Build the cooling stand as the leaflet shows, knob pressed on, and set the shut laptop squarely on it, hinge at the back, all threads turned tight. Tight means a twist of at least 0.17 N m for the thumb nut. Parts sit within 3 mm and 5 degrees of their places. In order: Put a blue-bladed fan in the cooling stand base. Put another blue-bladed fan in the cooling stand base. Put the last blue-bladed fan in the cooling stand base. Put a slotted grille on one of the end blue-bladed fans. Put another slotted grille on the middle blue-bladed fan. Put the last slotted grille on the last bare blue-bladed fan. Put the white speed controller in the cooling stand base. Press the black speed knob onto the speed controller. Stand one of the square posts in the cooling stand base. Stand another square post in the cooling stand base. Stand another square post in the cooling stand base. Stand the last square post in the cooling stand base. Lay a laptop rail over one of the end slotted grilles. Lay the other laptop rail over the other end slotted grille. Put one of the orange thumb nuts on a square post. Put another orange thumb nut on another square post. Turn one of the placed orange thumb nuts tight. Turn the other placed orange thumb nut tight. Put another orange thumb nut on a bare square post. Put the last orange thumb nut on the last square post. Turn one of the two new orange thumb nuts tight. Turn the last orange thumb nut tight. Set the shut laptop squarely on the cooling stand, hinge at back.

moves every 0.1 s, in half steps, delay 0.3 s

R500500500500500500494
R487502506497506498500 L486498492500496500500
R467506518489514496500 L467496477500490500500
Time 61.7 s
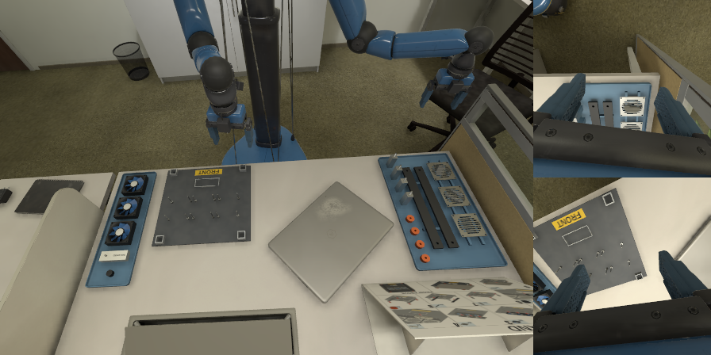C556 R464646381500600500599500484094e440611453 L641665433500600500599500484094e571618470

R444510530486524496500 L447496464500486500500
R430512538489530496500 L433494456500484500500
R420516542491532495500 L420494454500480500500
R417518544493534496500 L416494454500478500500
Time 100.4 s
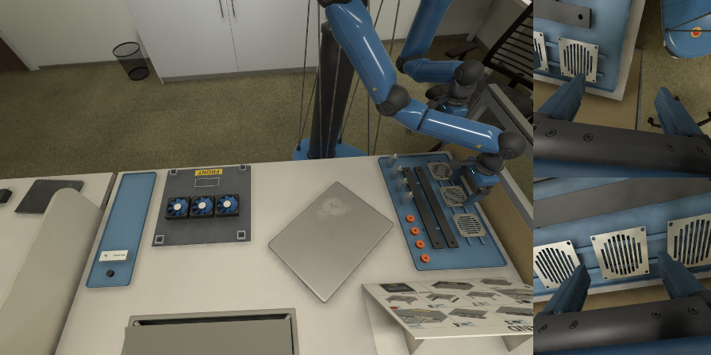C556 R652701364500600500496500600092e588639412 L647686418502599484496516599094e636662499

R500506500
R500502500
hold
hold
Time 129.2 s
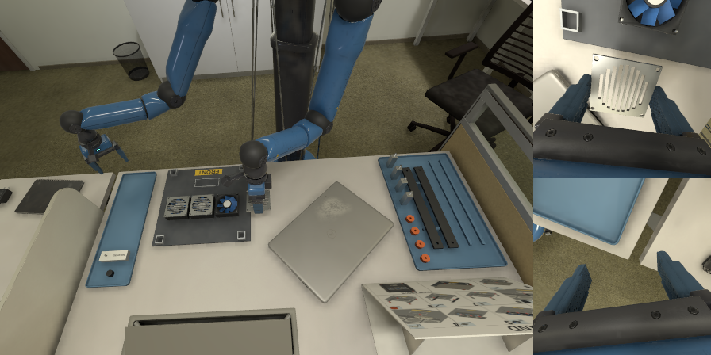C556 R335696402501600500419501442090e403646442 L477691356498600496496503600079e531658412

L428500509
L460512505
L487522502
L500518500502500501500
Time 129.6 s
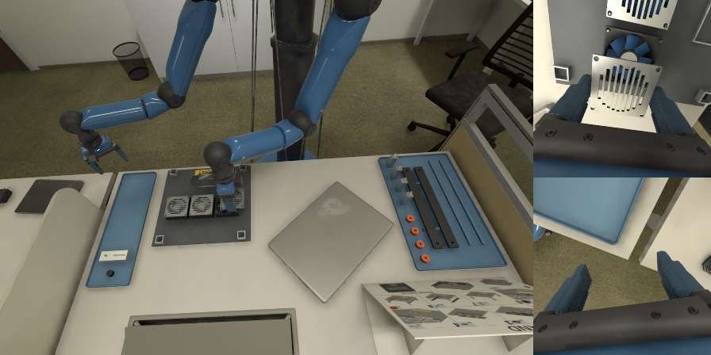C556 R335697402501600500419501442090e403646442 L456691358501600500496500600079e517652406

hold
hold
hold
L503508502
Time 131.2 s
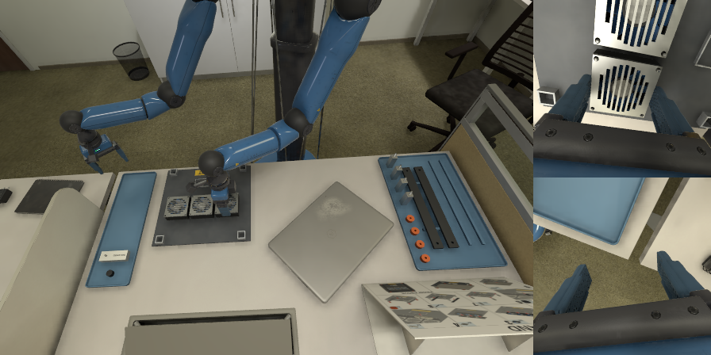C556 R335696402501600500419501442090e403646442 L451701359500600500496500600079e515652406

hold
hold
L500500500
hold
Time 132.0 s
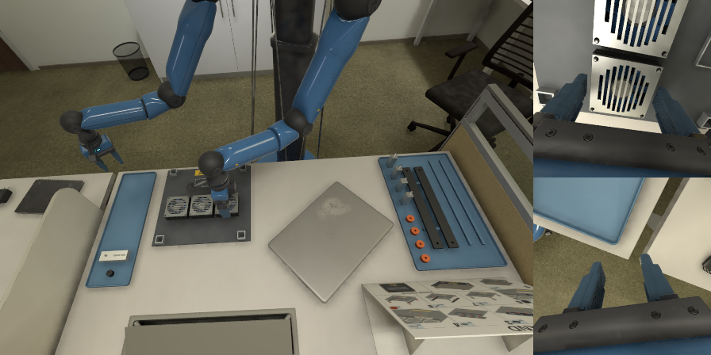C556 R335696402501600500419501442050e403646442 L451702359501600500496500600090e515652406

R553500468 L573484482500544500500
R559502465 L591496479500554500500
R562500464 L597500480500560500500
R556500468500500500500 L598502483500560500500
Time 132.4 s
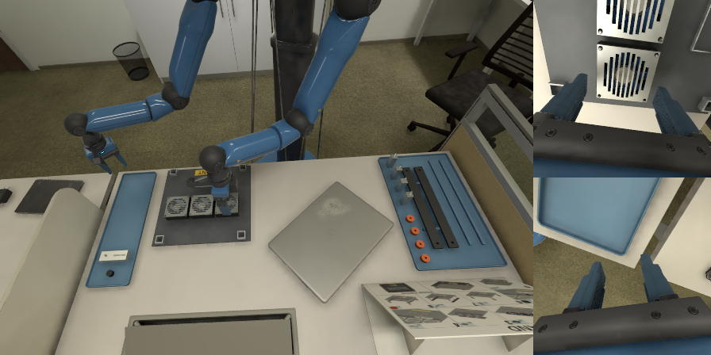C556 R341697399500600500419500442050e408648442 L455695358501600500506500600090e517652406

R545502475 L597502484500560500500
R524502486 L596502486498560499500
R507500495 L597502489497558498500
L597502492497558498500
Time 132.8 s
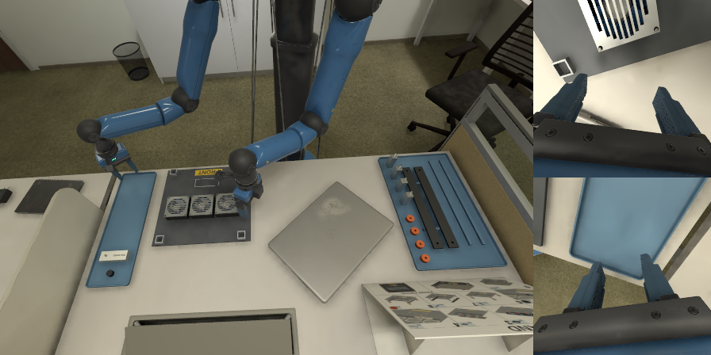C556 R354697391500600500419500442050e415651441 L477695354500600500548501588090e530657410

L598502494498558499500
L599502497498558499500
L598502499497558498500
L598502502498558496500
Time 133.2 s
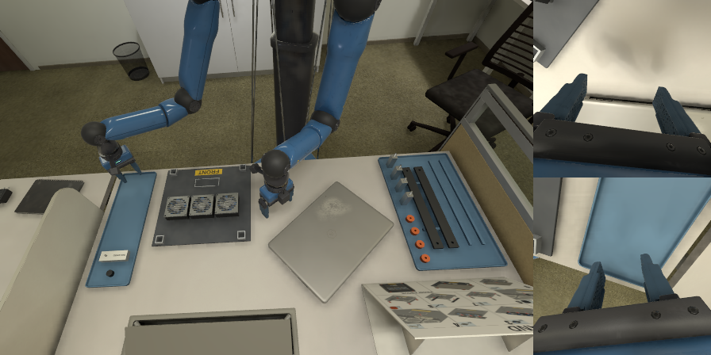C556 R357697389500600500419500442050e417652441 L498695351499600498582502557090e540661416

L598502502498556496500
L599500504498554496500
L600502507499556495500
L598502510500556496500
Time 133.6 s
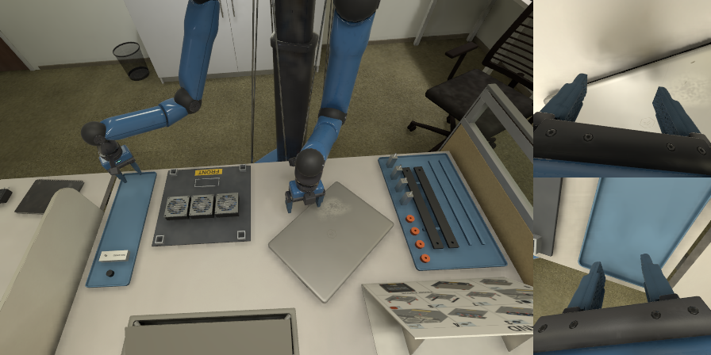C556 R357697389500600500419500442050e417652441 L520695351498600497599502516090e547662424

L598502510500554496500
L599502513500552496500
L594502513500550496500
L584502514500546496500
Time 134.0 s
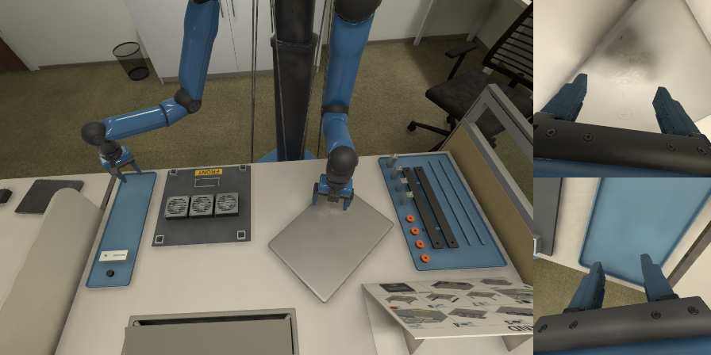C556 R357697389500600500419500442050e417652441 L542696353499600497596501473090e550662430

L569502512500538496500
L540500507500520496500
hold
L501500498501500498500
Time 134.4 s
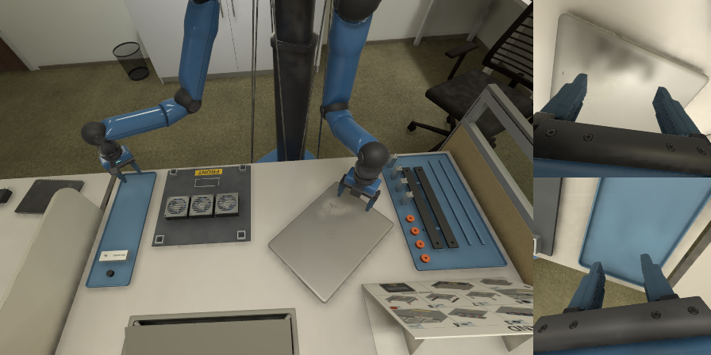C556 R357697389500600500419500442050e417652441 L562696356499600497579499439090e549662433

hold
L500500500500500500500
B499498503
B497493510
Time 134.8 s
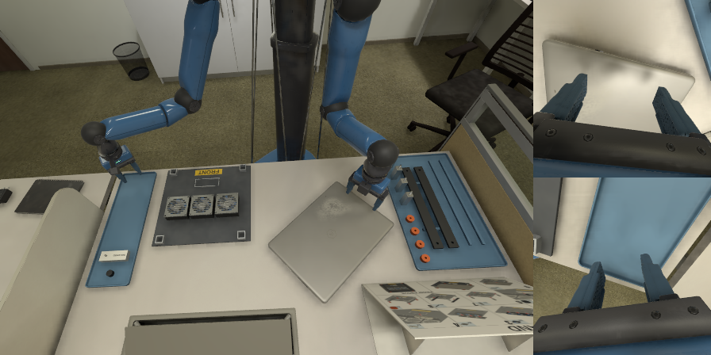C556 R357697389500600500419500442050e417652441 L568696357500600497573498432090e549662433

B495487517
B493482524
B492478530
B490473536
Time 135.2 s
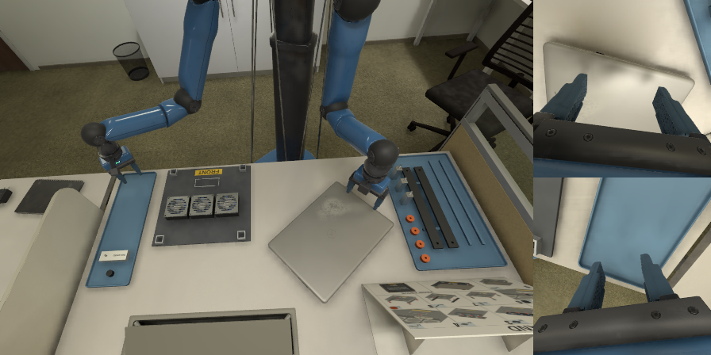C556 R358697388500600500420500441050e416652440 L568696359500600498574498433090e549662434

B489469542
B488465548
B487462553
B485458557
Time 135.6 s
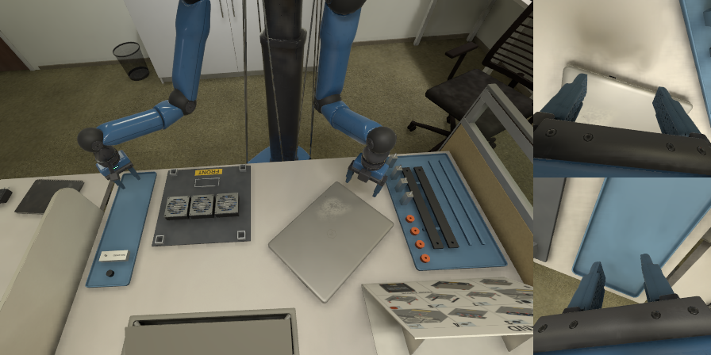C556 R357697381500600500425500434050e411652439 L570696372501600498580498440090e544662445

B484455560
B484453563
B484452565
B484450567
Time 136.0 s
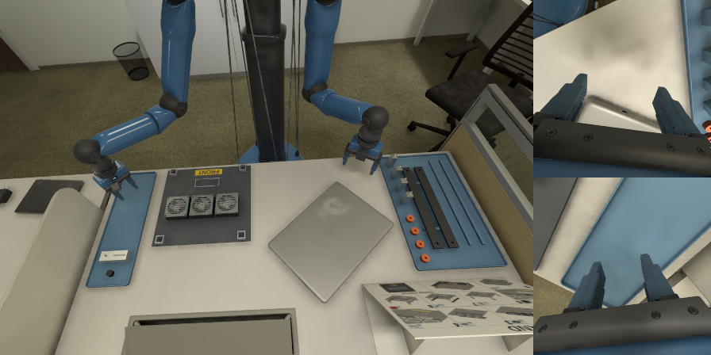C556 R359697369500600500437500422050e403652435 L570696394501600498589498454090e533662462

B484450568
B483450568
B483451567
B484451566
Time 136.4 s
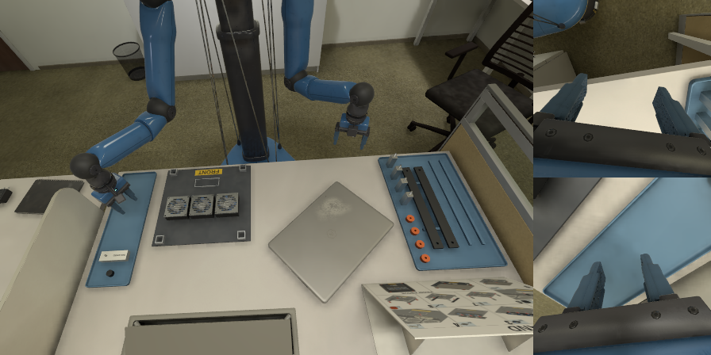C556 R364697356500600500454500411050e393652428 L566696422501600498596498472090e515662481

B484453564
B485455561
B486458557
B487461553
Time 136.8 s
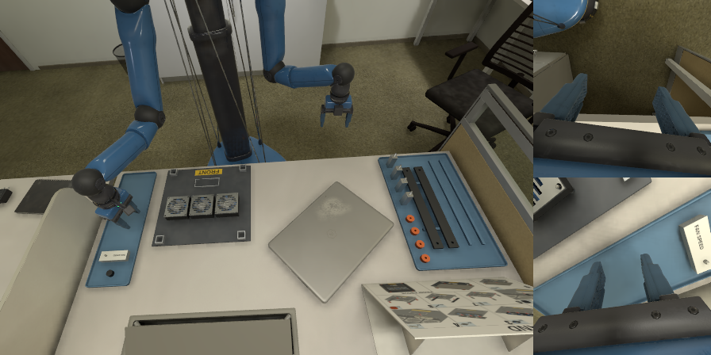C556 R371697342500600500473500404050e385652419 L555696449502600498600498493090e494662496

B487465548
B488468543
B490472538
B492477532
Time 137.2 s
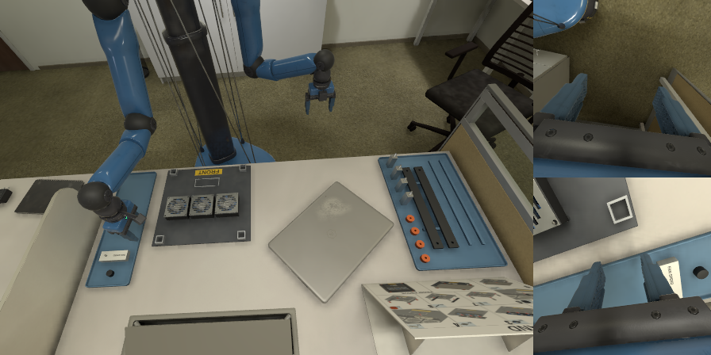C556 R380697332500600500491500400050e380652410 L541696470502600499599498511090e473662506

B493482525
B495487518
B497492511
hold
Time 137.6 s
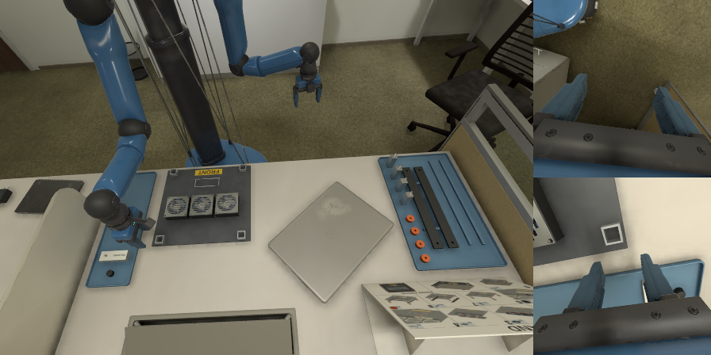C556 R387697326500600500503500400050e377652404 L530696483503600499597498523090e458662510

hold
hold
hold
hold
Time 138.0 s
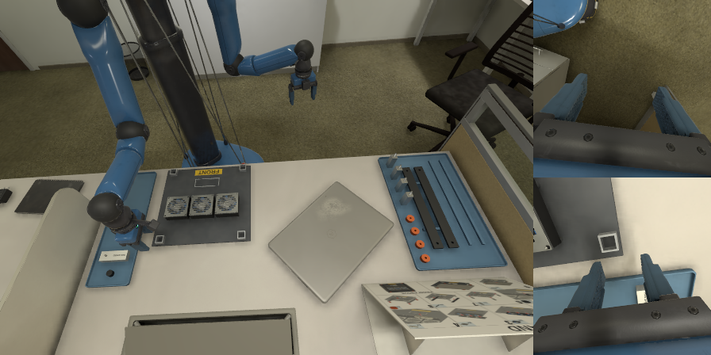C556 R389697324500600500507500400050e377652402 L527696486503600499596498526090e453662511

hold
R479500492
R460498486
R445498480
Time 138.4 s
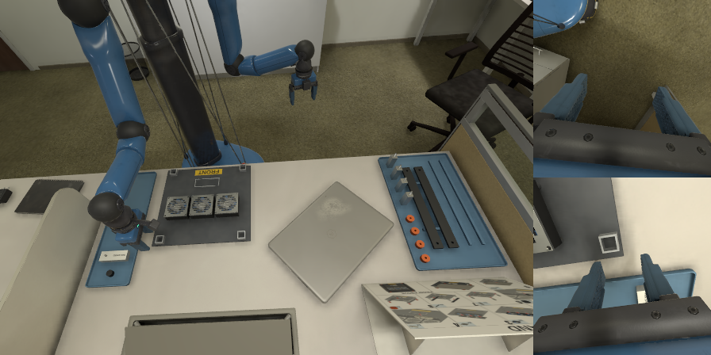C556 R389697324500600500507500400050e377652402 L527696486502600499596498526090e453662511

R437500477
R429500475500502500500
R427500474
R435498476
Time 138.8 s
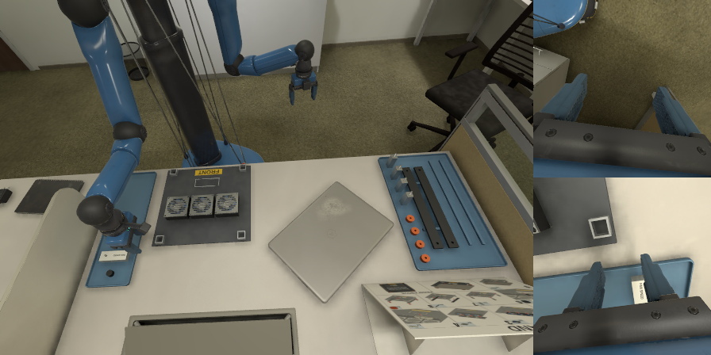C556 R381697322500600500507500400050e374651400 L527696486502600499596498526090e453662511

R448498482
R469498489
hold
hold
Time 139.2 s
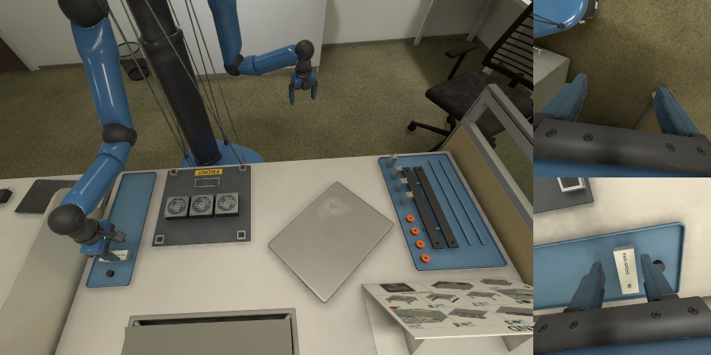C556 R366697316500600501506501400050e368648395 L527696486502600499596498526090e453662511

hold
hold
hold
R486504504497502501500
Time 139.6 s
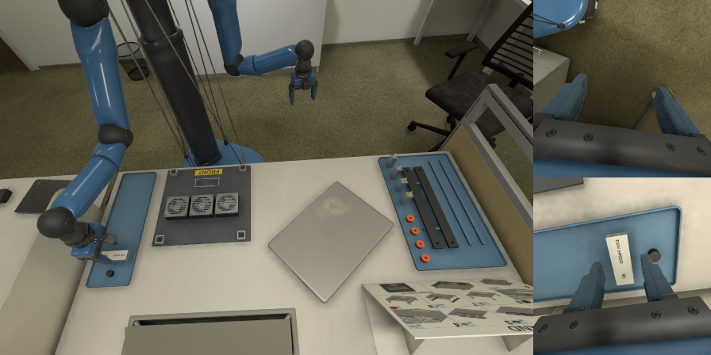C556 R362697315500600501506501400050e367647394 L527696486502600499596498526090e453662511

R476512505497504501500
R484524504
R494532503
R500534500
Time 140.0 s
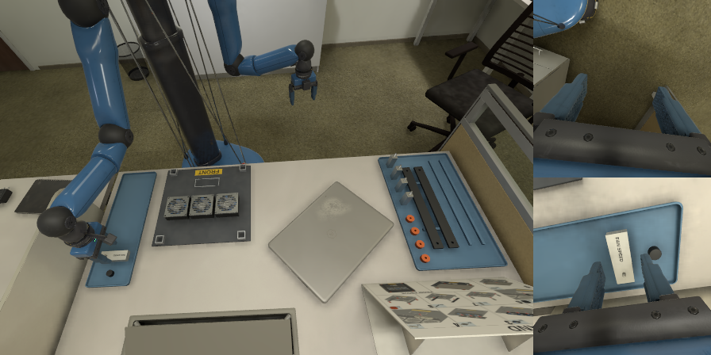C556 R360698315500600499505499400050e367648394 L527696486502600499596498526090e453662511

R500532500
R500526500
R500516500
R500506500
